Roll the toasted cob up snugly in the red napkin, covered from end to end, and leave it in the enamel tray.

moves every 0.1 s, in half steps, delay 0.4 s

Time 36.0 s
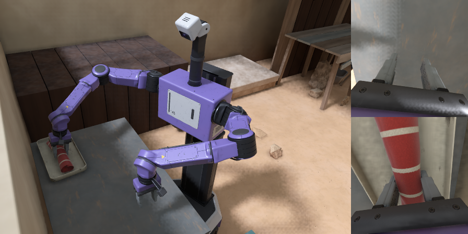C535 R366744503488599492418486445045e408666580 L484721419500600500414500450051e566648427

hold
hold
hold
R500500500500500500513
R500498500
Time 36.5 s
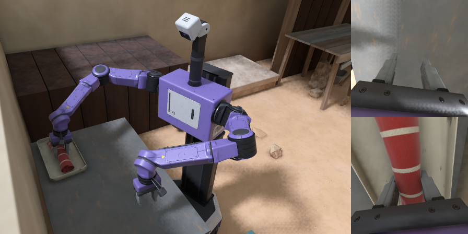C535 R367744503488599492418486444045e408666580 L484721419500600500414500450051e566648427

hold
R500496500
R502484502
R504466504
R508436506
R512412512
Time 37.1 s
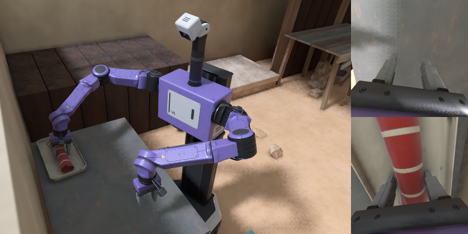C535 R367744503488599492418486444058e408666580 L484721419500600500414500450051e566648427

R517396528502502496500
R523392550506504490535
R526398573508506486500
R526406585510508482500
R524424579510508482500
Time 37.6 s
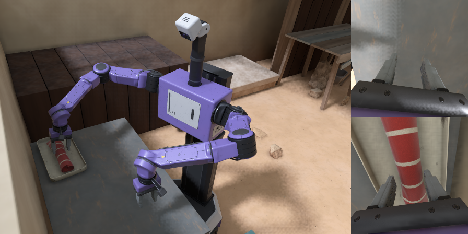C535 R368735504488599492418486444058e409664583 L484721419500600500414500450051e566648427

R521440564510508486500
R513464540
R508482520504502494500
hold
hold
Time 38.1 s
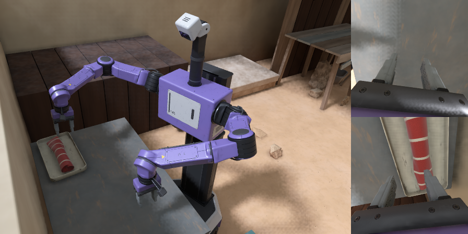C535 R373715517496600496415495447058e412659595 L484721419500600500414500450051e566648427

hold
hold
hold
hold
hold
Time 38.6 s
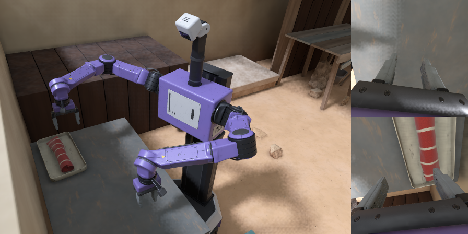C535 R374711522500600499414500449093e413658597 L484721419500600500414500450051e566648427

hold
hold
hold
hold
hold
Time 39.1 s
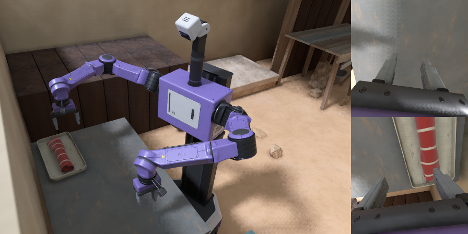C535 R374711522500600499414500449093e413658597 L484721419500600500414500450051e566648427

hold
hold
hold
hold
hold
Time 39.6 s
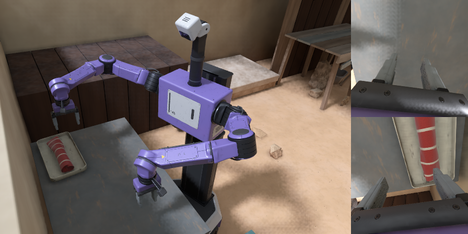C535 R374711522500600499414500449093e413658597 L484721419500600500414500450051e566648427

done
